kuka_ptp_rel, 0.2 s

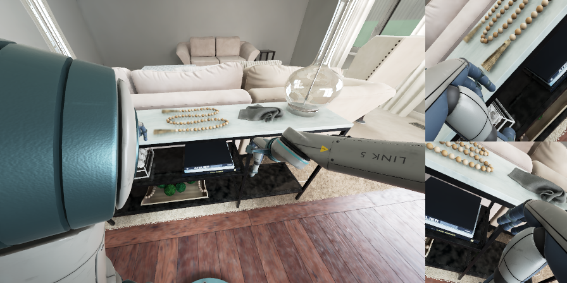R joints 155 24 41 117 92 34 -114, 518 7 773, 6 22 -97, 97 21 11, 93, tips 15 -10 122, 21 103 119, 4 105 123, -13 105 119, -28 101 98. L joints 166 -19 -50 121 -132 53 99, 433 414 803, -1 0 -100, -97 -23 1, 38, tips 15 -9 117, 15 -87 120, 7 -37 87, -9 -31 78, -19 -32 71. Torso joints 483. Camera 130 27 1151, 74 24 -63, 31 -95 0

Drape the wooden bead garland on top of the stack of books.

R: PTP_REL {A1 1.54, A2 1.01, A3 -0.70, A4 0.20, A5 -4.33, A6 -3.52, A7 11.51}
L: PTP_REL {A1 -2.06, A2 2.53, A3 -0.33, A4 -7.42, A5 -3.64, A6 4.74, A7 -0.13}
L: GRIP(25.0)
L: SET_thumb({thumb_x 1.2, thumb_y -6.4, thumb_z -3.1})
L: SET_index({index_x 0.8, index_y 5.3, index_z -4.8})
